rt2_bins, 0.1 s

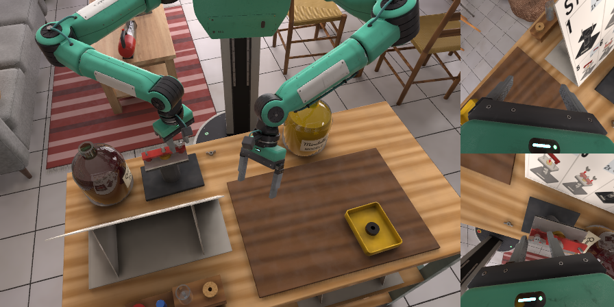R 550 -213 170, 1 0 -100, 68 -73 1, 42. L 723 13 199, 51 -18 -84, -66 -71 -25, 100. Base. Camera 1185 -40 975, -59 -2 -81, 2 100 -4

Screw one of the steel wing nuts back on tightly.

0 128 129 128 128 128 173 158 128 128 128 128 128 128 23 128 128 128
